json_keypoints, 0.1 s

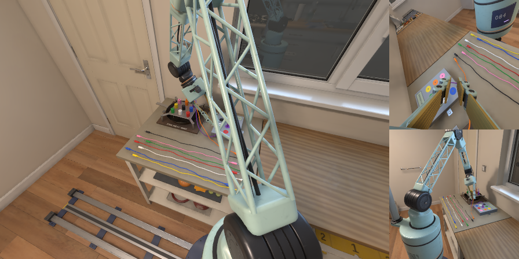R 572 -298 949, -55 -29 -78, 14 89 -43, 21. Base. Camera 48 166 1560, 60 -38 -71, -54 -84 0
{"arm": {"points": [638.8, -262.9, 1042.9, 569.6, -316.1, 958.1, 575.3, -279.8, 940.5]}, "base": [0.0, 0.0, 0.000]}

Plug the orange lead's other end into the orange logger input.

{"arm": {"points": [593.1, -267.1, 1013.2, 527.0, -319.7, 925.6, 522.3, -280.6, 915.1]}}
